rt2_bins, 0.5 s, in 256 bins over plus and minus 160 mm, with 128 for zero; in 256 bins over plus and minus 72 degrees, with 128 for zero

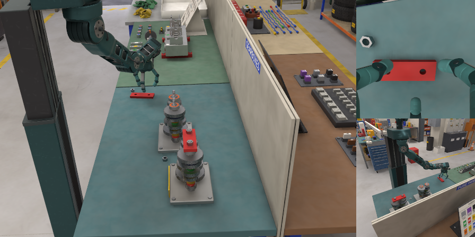R 294 506 60, 0 1 -100, 69 -72 0, 76, tips 0 -46 152, 40 23 153, -41 23 152. Base. Camera 201 -1336 914, 12 86 -50, 99 -16 -4

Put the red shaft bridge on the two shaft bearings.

0 127 128 112 127 128 128 122 128 128 128 128 128 128 128 128 128 128 128 128
